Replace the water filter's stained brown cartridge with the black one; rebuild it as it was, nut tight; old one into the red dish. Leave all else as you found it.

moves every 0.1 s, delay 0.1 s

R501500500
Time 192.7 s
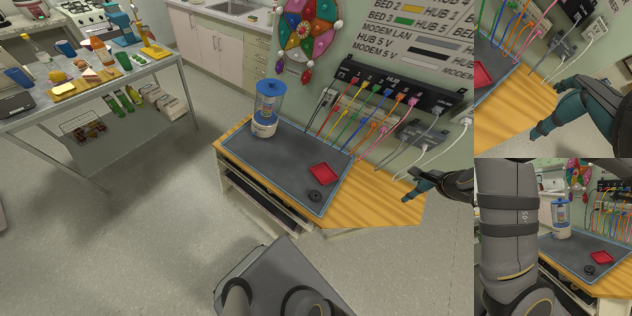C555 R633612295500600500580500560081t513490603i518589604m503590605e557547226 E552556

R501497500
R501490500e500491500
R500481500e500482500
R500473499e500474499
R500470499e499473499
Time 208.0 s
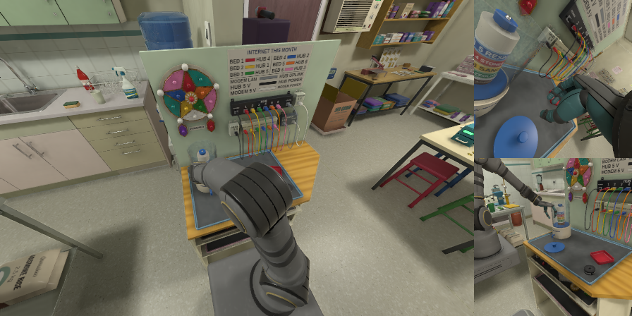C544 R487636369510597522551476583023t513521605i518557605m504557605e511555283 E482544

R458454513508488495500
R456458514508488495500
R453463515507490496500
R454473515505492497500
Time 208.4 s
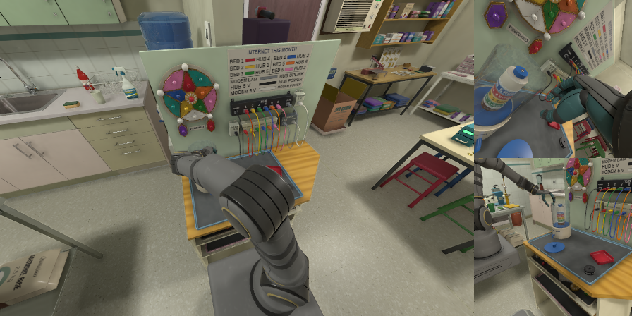C544 R474622374513594531538466586023t513521605i518557605m504557605e509555282 E482544

R458484514
R470498511
R481508507501499500500
R492510504
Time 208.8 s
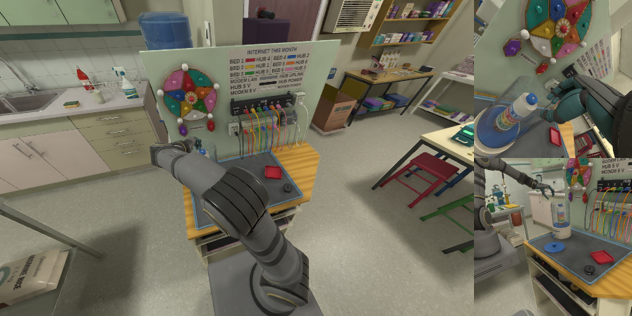C544 R459615379513592536531462587023t513521605i518557605m504557605e501559285 E482544

hold
hold
hold
hold
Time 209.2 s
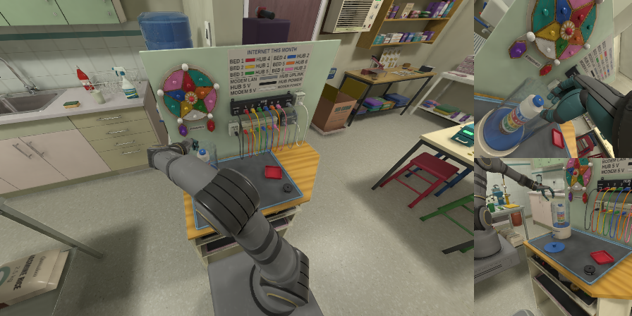C544 R457617380513592537530461587023t513521605i518557605m504557605e499561286 E482544

hold
R501508501t500501500m500499500
R501517500
R501523500
R501523500
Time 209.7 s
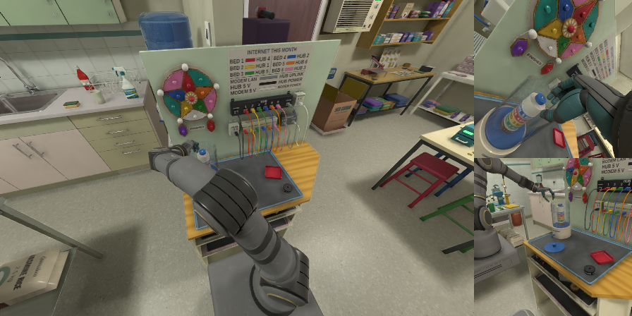C544 R457621380513592537531461587022t513522605i518557605m504557605e498561286 E482544

R501522501
R501522501t500504500i500497500m500497500
R500521501t500506500i500494500m500495500
R500519500t500506500m500495500
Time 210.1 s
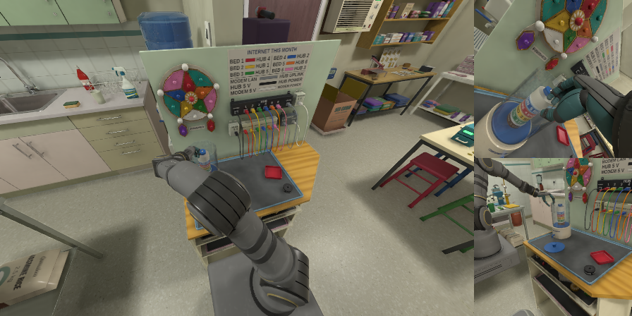C544 R457629380513592537531461587019t513524605i518556606m504555605e496563287 E482544

R501513500t500506500i500494500m500495500
Rt500506500i500494500m500495500
Rt500506500i500494500m500495500
Rt500506500i500493500m500494500
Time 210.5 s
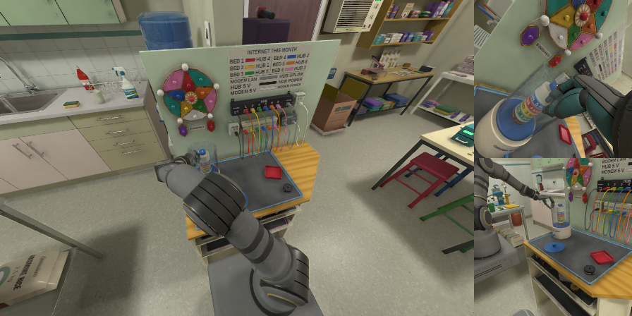C544 R457633380513592537531461587005t513531605i518548606m504549606e494565288 E482544

Rt500501499i500499499m500494499
Rt500507497i500495498m500499499
Rt502516494i499491496m500499498
Rt502522492i499489496m500496497
Rt503522491i499489495m500494496
